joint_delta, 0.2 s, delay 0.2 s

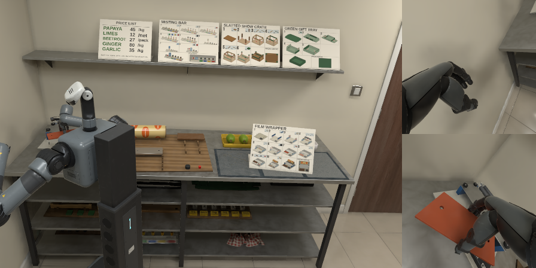R joints 33 52 -28 109 28 -93 68, 622 -296 152, 1 0 -100, 87 -50 1, 84, tips 17 -4 124, 28 96 125, 6 97 125, -17 97 121. L joints 4 62 2 138 49 -87 42, 486 299 195, -1 0 -100, -100 0 1, 38, tips 16 -20 123, 26 -74 125, 6 -74 125, -13 -40 67. Torso joints 675. Base. Camera -1059 1014 1131, 40 -81 -43, -88 -47 6

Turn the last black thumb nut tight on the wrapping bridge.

R501500501500499496503485t501532501i505481502m495490499r494495501 L502500498499502502497500t501501500i500499500m500499499r500500499 B500500515
